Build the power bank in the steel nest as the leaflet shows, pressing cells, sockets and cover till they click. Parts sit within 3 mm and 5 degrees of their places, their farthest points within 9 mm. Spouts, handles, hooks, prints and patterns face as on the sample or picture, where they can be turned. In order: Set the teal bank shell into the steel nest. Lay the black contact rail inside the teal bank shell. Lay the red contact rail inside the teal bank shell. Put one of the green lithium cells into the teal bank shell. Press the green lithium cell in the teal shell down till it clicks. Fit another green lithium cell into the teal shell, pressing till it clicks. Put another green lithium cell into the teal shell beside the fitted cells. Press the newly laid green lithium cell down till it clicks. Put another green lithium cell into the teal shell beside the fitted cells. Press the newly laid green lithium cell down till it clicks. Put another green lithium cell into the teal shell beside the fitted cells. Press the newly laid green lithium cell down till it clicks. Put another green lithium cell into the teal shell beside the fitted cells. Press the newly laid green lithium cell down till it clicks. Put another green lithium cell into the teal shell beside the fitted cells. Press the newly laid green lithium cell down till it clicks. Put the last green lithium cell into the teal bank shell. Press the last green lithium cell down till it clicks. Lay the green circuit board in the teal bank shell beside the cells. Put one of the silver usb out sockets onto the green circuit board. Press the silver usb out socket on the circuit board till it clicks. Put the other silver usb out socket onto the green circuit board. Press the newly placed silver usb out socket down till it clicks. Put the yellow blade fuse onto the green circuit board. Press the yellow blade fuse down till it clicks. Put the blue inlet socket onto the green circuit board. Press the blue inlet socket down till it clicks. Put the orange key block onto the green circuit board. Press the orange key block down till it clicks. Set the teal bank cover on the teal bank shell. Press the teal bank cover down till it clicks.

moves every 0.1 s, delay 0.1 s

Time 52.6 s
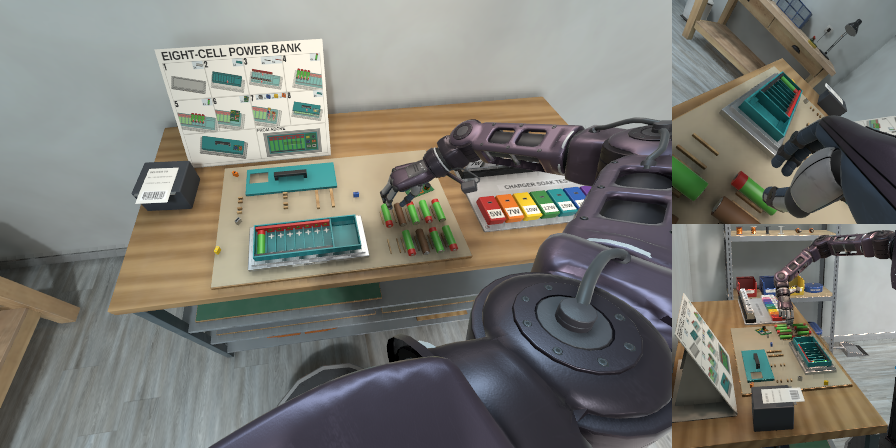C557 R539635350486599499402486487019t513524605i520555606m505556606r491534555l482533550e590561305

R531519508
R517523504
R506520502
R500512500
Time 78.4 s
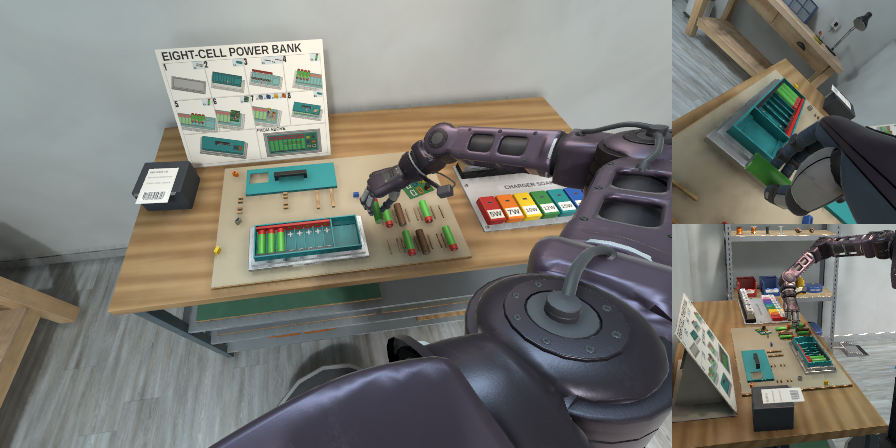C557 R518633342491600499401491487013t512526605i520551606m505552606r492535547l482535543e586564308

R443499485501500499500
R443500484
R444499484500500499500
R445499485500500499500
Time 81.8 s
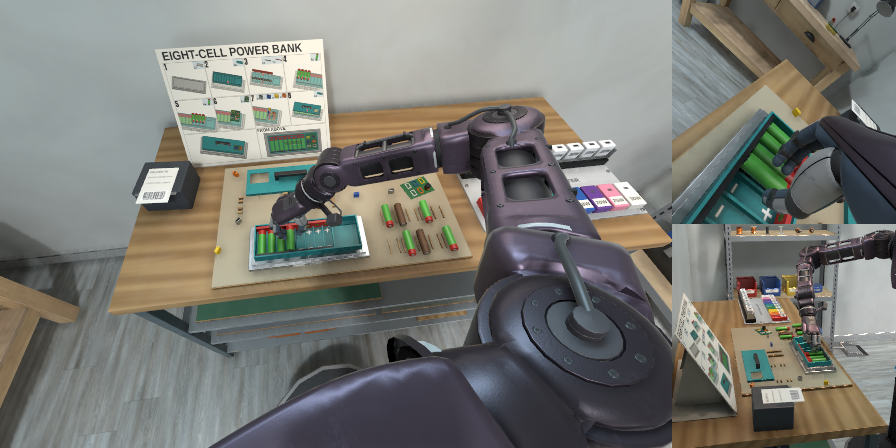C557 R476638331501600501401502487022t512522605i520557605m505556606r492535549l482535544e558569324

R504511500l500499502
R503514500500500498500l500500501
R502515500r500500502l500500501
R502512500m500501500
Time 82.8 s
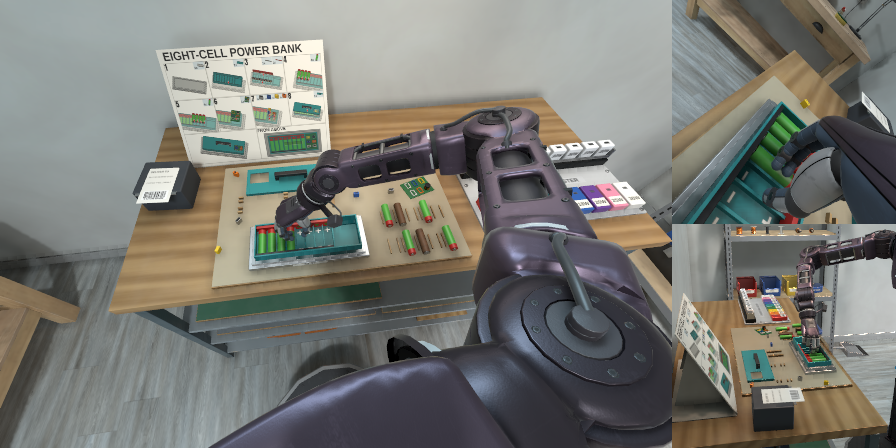C557 R477641332505600502401506487017t512523605i519552604m505554604r492534555l482533549e557570325

R502492500i502508503
R500481499i502508502m500502502e503487502
R499475499i501504500m500500501
R499478498i499497499m500498499
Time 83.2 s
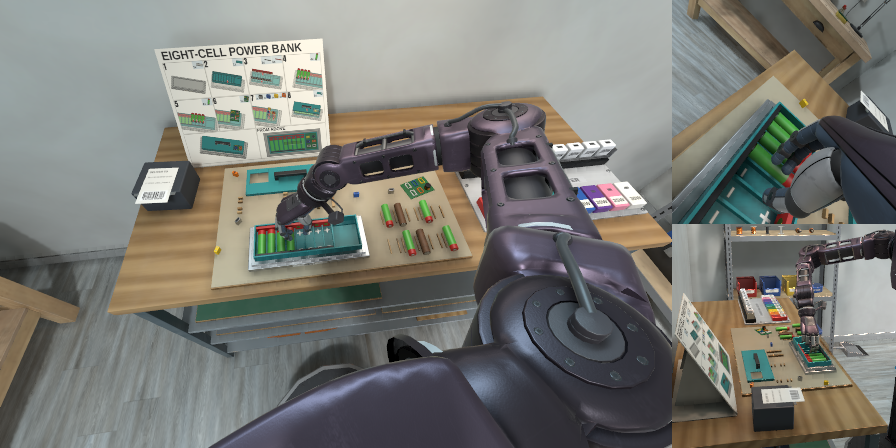C557 R478636331507600501401507487023t512523605i521560607m505558606r492534555l482533549e558566325

R499486499i498495499
Rl500500501
hold
Rr500500501
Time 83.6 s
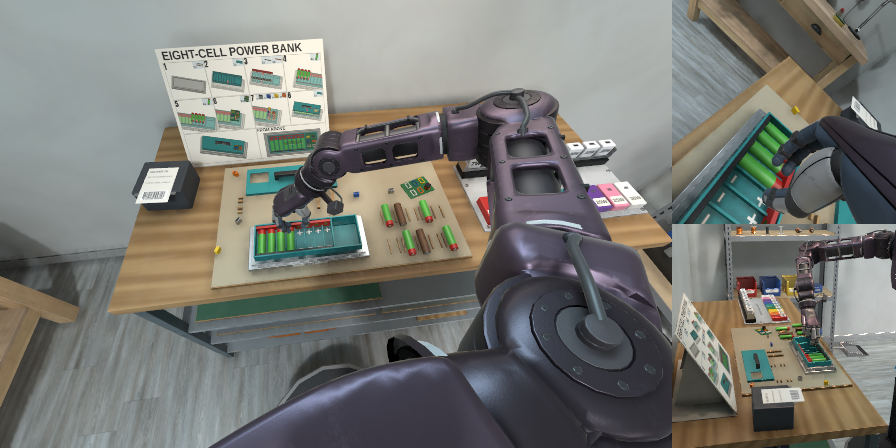C557 R478632332507600501401507487020t512523605i520556606m505556605r492534555l482533549e559564325

hold
R500500498
R501500499
R503499499 B501502502
R506499500 B502503503
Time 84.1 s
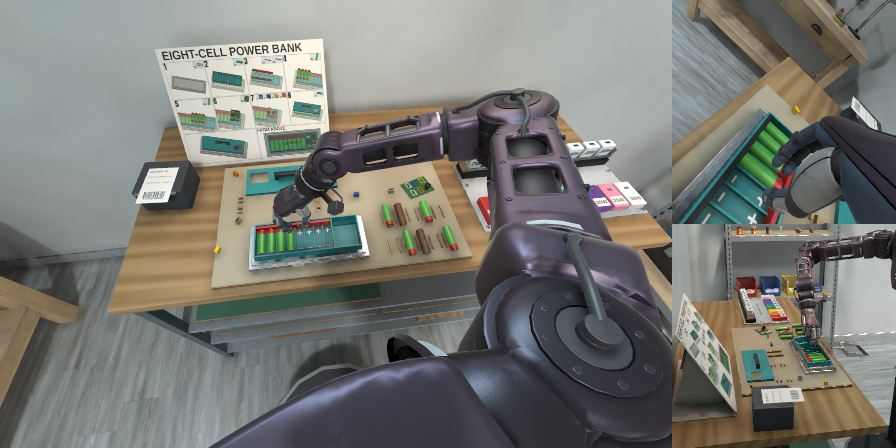C557 R478632332507600501401507487020t512523605i520556606m505555605r492534556l482533550e559564325

R507500499500501500500 B502504504
R509500500 B503505505
R513500500500502500500 B503506507
R515500500 B504507508
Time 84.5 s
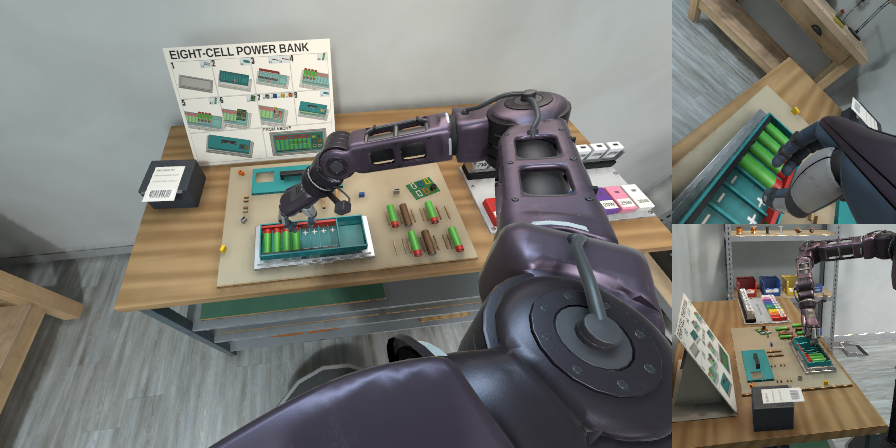C557 R482632332507600501401507488020t512523605i520556606m505555605r492534556l482533550e562564324

R517500500500502500500 B504508509
R518499500500502500500 B505508510
R520500500500503500500 B506509511
R523500500 B506510512
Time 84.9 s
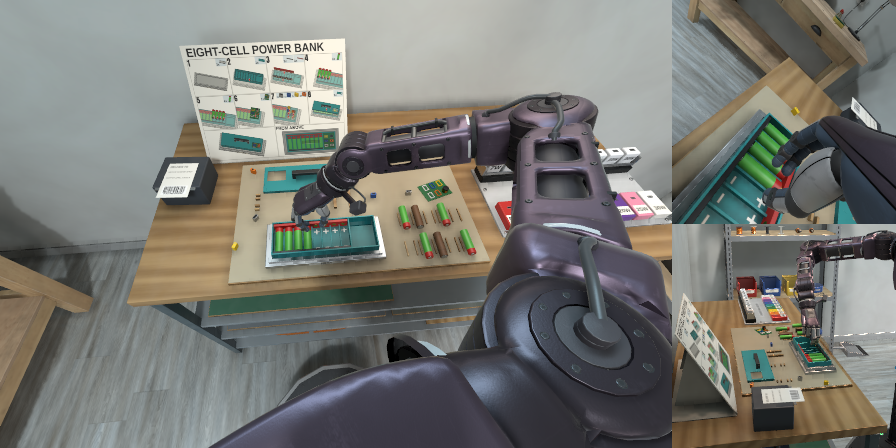C557 R489631332507600501401507491020t512523605i520556606m505555605r492534556l482533550e569563321

R524500500500503500500 B506512513
R526499499500503499500 B507512514
R527499498500503499500 B507513514
R529500499500503500500 B507513515
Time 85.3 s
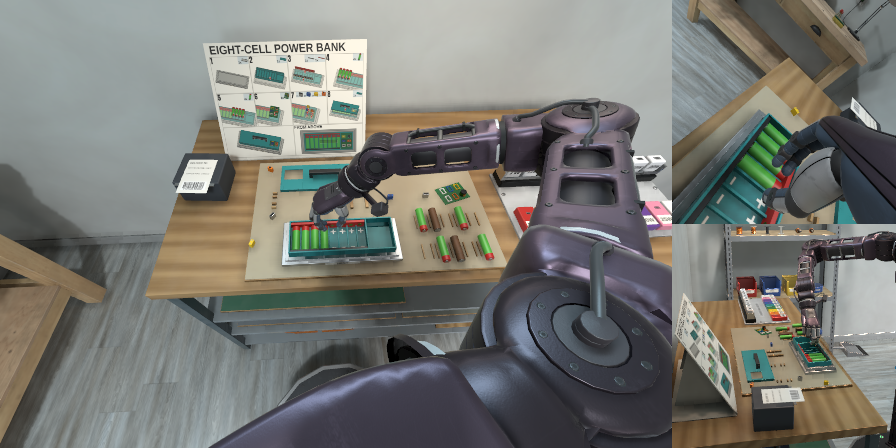C557 R499631332507600501400507495020t512523605i520556606m505555605r492534556l482533550e577562317

R530500499500503500500 B507514515
R530500498500503500500 B508514516
R531500498500504500500 B508514516
R531500497500504500500 B508514517
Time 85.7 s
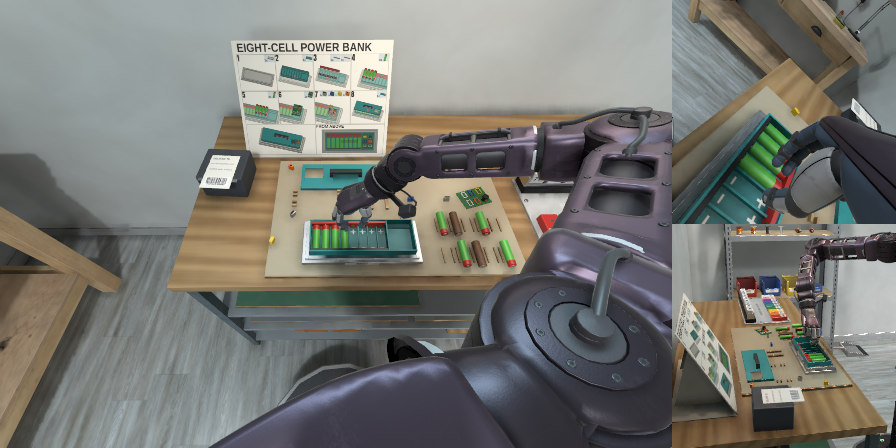C557 R511632332507600500400507499020t512523605i520556606m505555605r492534556l482533550e587561309

R532500497500504499500 B508515517
R532500496500503499500 B508515517
R532500496500504500500 B509515517
R531499496500504500500 B509514516
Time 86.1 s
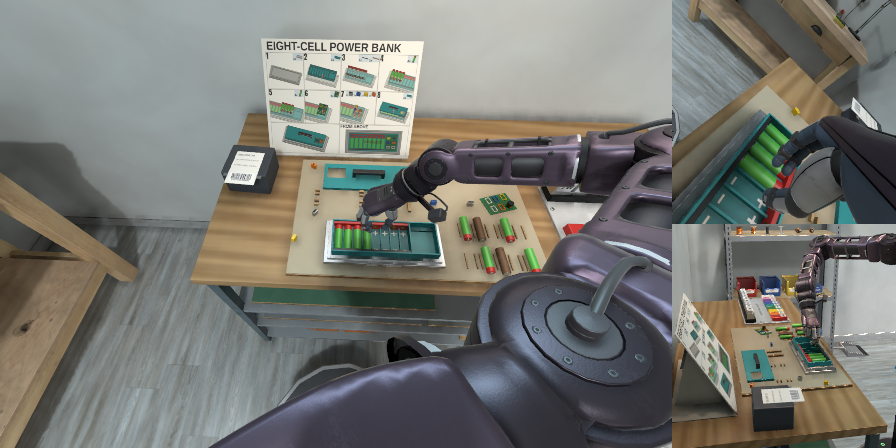C557 R524632331507600500400507504020t512523605i520556606m505555605r492534556l482533550e595558301

R532500496500504500500 B508515516
R532500496500503499500 B508515517
R531500494500503499500 B508514516
R529499495500503500500 B508514516
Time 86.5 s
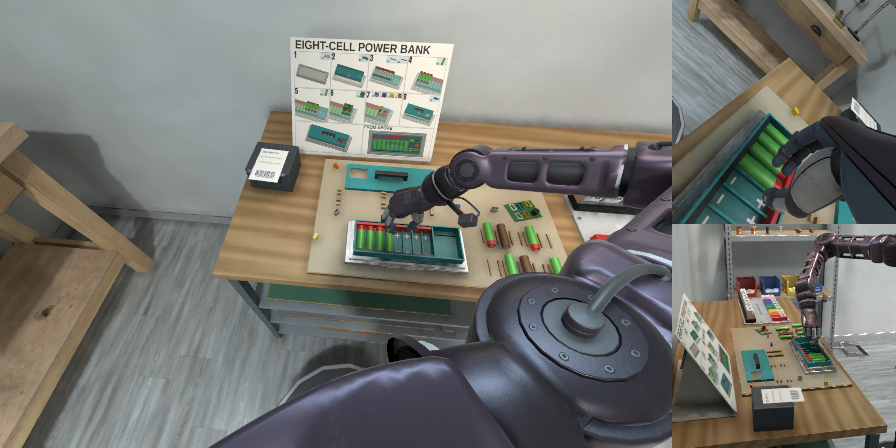C557 R537632330507600500401507509020t512523605i520556606m505555605r492534556l482533550e601555292

R528500495499504500500 B507513515
R527500495 B507513515
R526500494500503500500e509495482 B507512514
R524500494500503500500e509498482 B506512513
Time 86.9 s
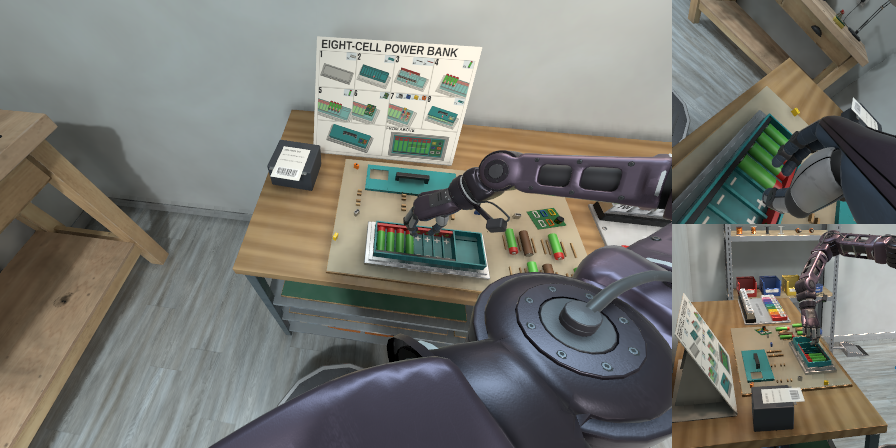C557 R548632328507600499401507514020t512523605i520556606m505555605r492534556l482533550e605552284

R522500495500503499500 B506510512
R521499495500502499500 B506510511
R519500495500502500500 B505509510
R516500496500502500500 B504508509
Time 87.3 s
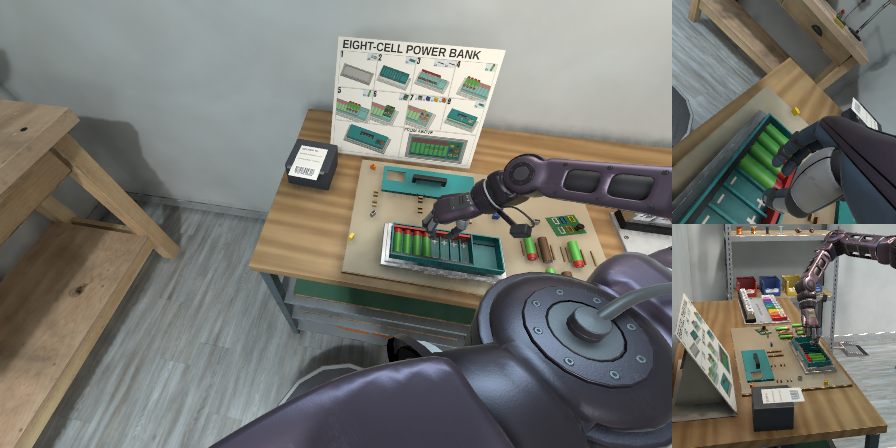C557 R558632326507600499402507517020t512523605i520556606m505555605r492534556l482533550e607551278

R514500495500502500500 B504507508
R513499496500502500500 B504506507
R510500497 B503505506
R508500498 B502504505
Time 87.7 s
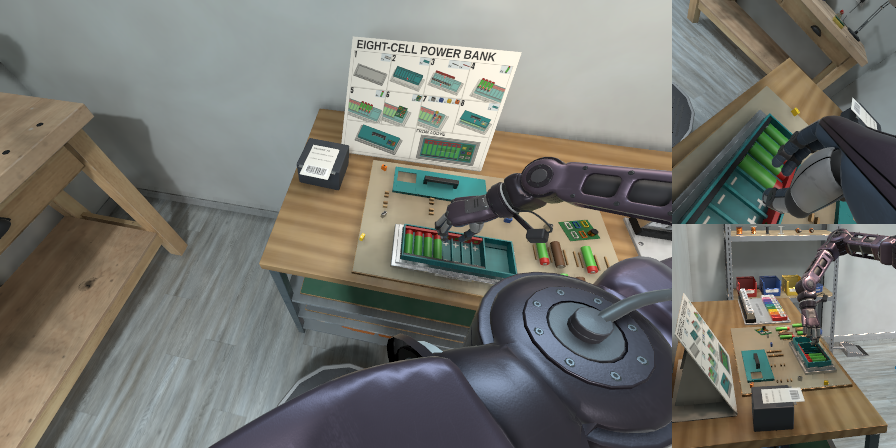C557 R564632324507600499402507520020t512523605i520556606m505555605r492534556l482533550e608550274

R505500498 B501503503
R503499499500501500500 B501502502
R501499499
hold
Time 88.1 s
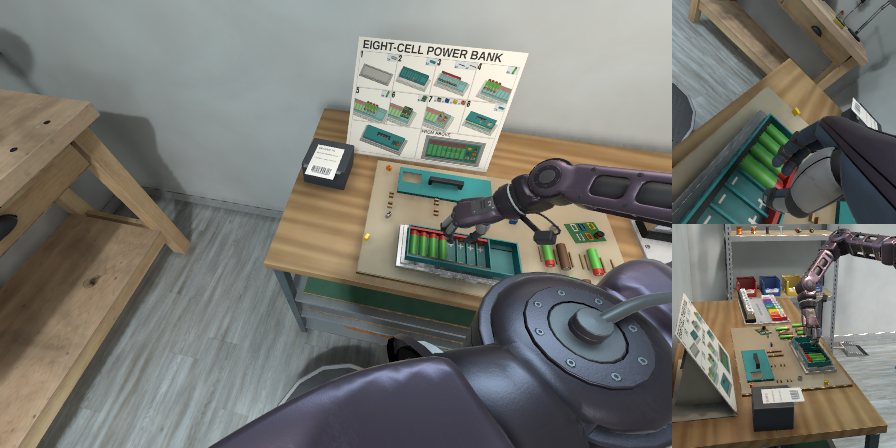C557 R566632324507600499402507521020t512523605i520556606m505555605r492534556l482533550e608550272

hold
R505500498500506500500
R511500496500513500500
R520500493500522500500
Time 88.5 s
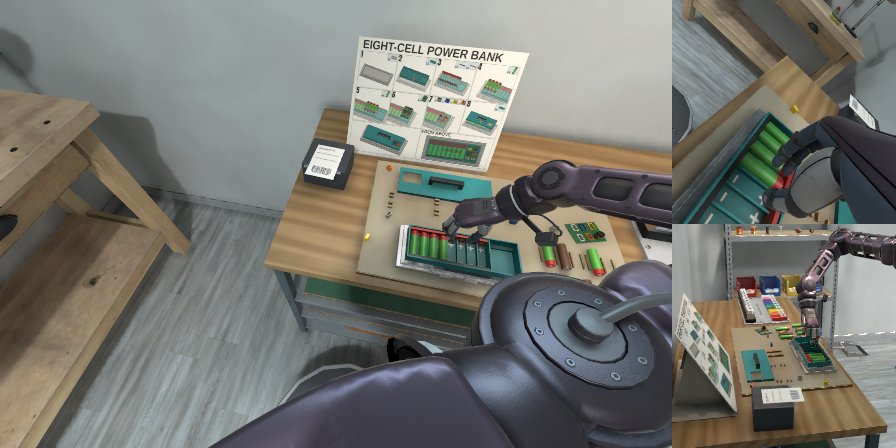C557 R568632323506600498404507529020t512523605i520556606m505555605r492534556l482533550e609549269

R527500490500529500500
R533501488500535501500
R535501488501537501500
R535501489501538500500
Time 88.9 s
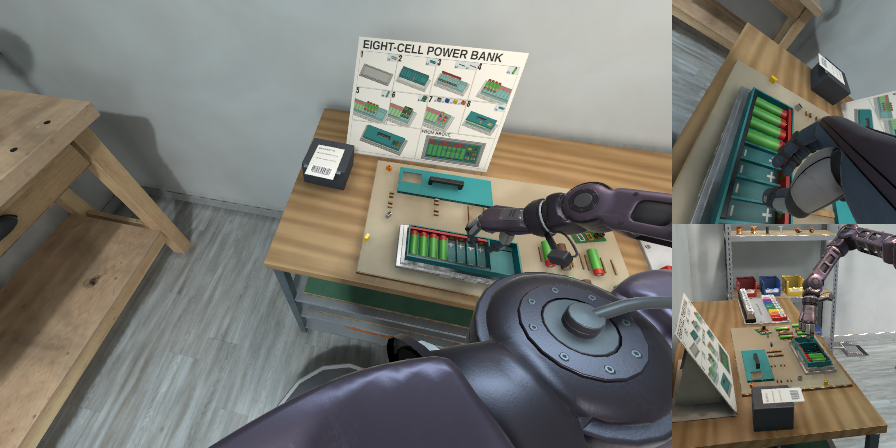C557 R579632319504600496422506562020t512523605i520556606m505555605r492534556l482533550e610545261

R535501489501537500500
R535501489501538500500
R535501488501538500500
R535501488500538500500
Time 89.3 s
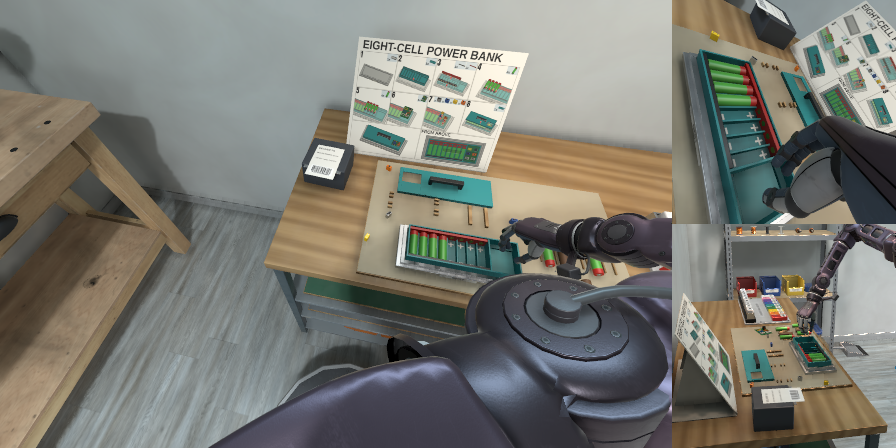C557 R593633315501600496464504593020t512523605i520556606m505555605r492534556l482533550e609537256

R535501489501537500500e493480517
R535501489501537499500e495488514
R535501488501537499500e495491516
R535501488500538499500e493491525
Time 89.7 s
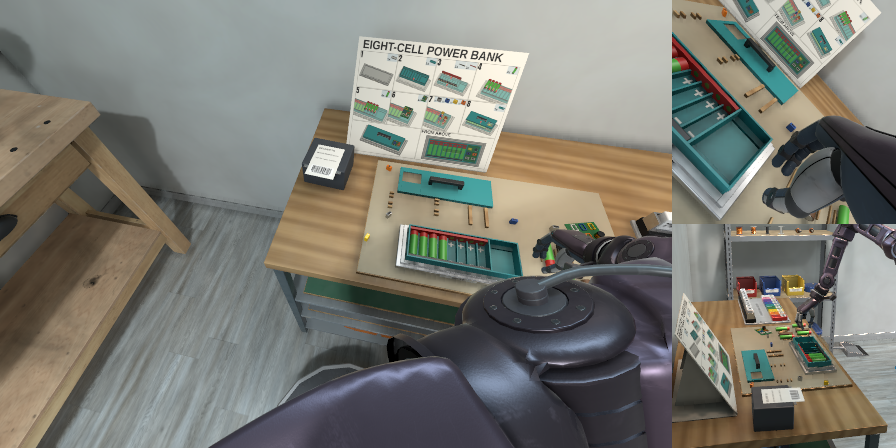C557 R608633310499600497514503599020t512523605i520556606m505555605r492534556l482533550e606528261

R535501489500538499500e491492532
R535501489500538499500e490495535
R534501489501537499500e490499534
R530501490501533499500e489501534
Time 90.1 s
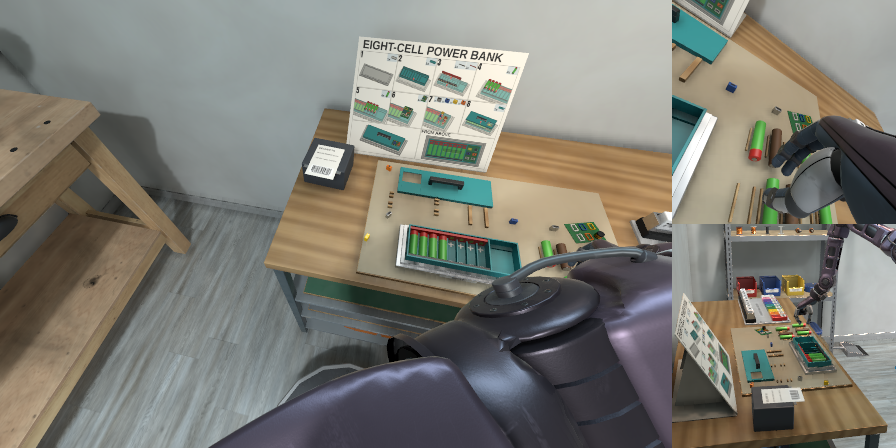C557 R622634306498600498562503578020t512523605i520556606m505555605r492534556l482533550e603525272

R526500492500528499500e486504539
R523500492500525499500e481507547
R523501492500525499500e477512551
R523501491500526499500e477518547
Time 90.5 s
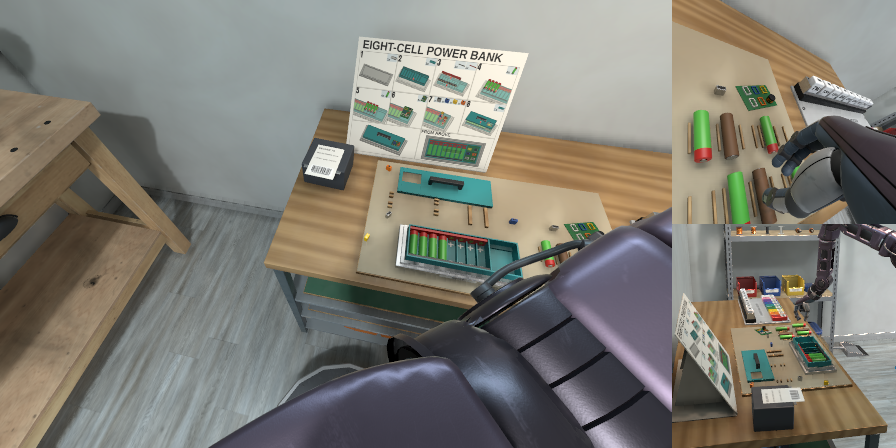C557 R633634302498600500587502549020t512523605i520556606m505555605r492534556l482533550e597525287

R525501490500528499500e478521540
R529501489500531499500e481524533
R532503488499534499500e487526524
R531510489499533499500e495532515
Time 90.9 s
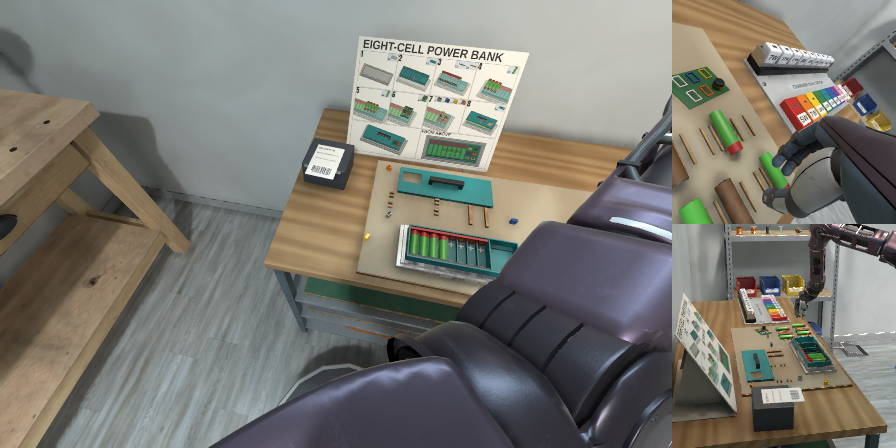C557 R644635299499600500599501512020t512523605i520556606m505555605r492534556l482533550e589533303

R526517490500528499500e501534507
R516520493500517499500e504529501
R506517496
R500509499500502500500
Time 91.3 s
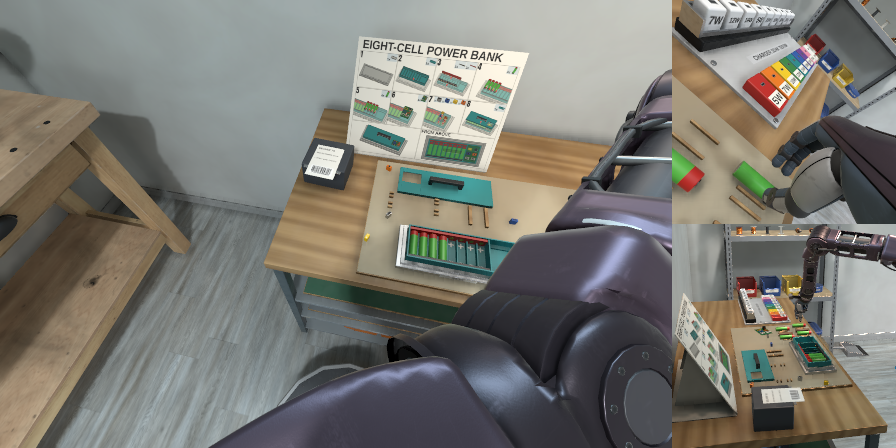C557 R653642296499600500598501480020t512523605i520556606m505555605r492534556l482533550e588544307

hold
R499499500
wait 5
R498498501
R497498503500500501500
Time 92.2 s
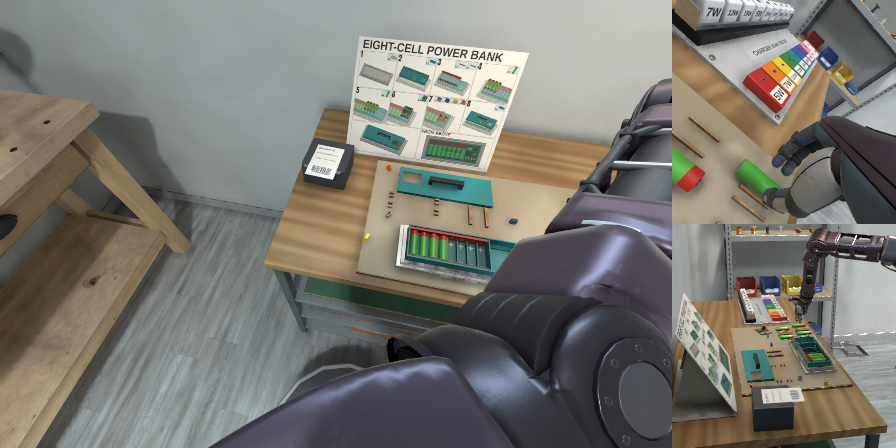C557 R653643296499600500598501479020t512523605i520556606m505555605r492534556l482533550e589547307

R496497505501499502500
R495496506501499503500
R494495507500499504500
R494494508500500504500
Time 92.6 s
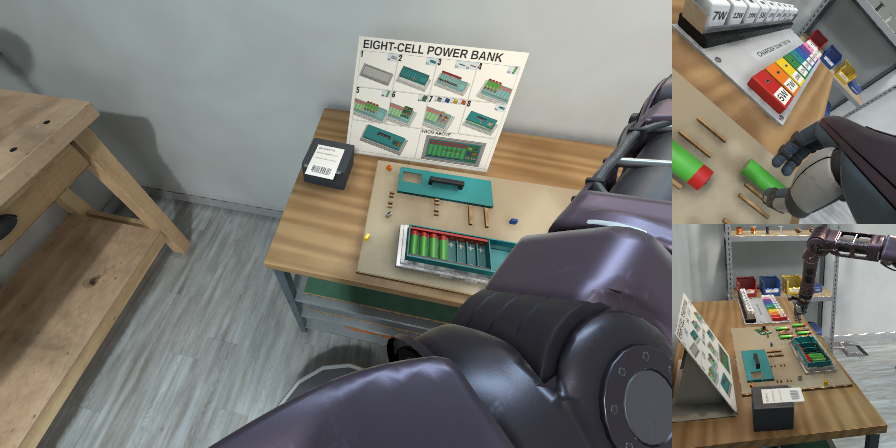C557 R652642297496600501598504479020t512523605i520556606m505555605r492534556l482533550e589545306

R494492508500500504500
R494491507500500504500
R494491506500500504500
R494490505500500504500e507486488
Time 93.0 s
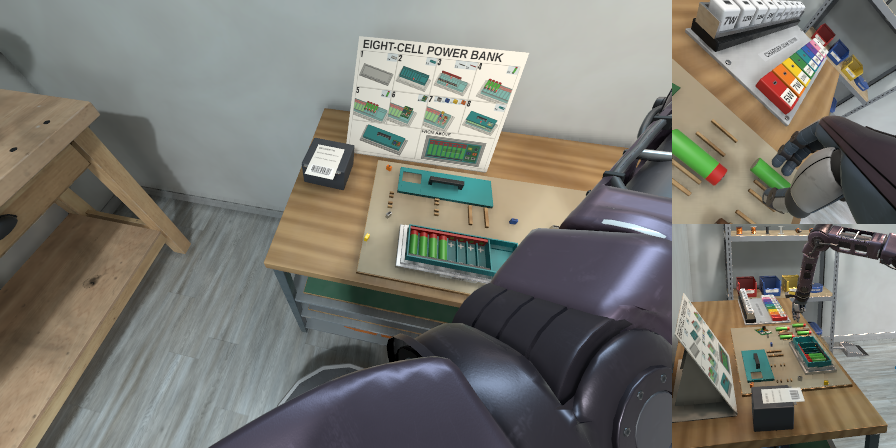C557 R650639300491600501597509480020t512523605i520556606m505555605r492534556l482533550e590540304

R495490503500500504500e509486485
R497489501499500503500e510487483
R498490499499500503500e510488482
R500490498498500502500e511490480
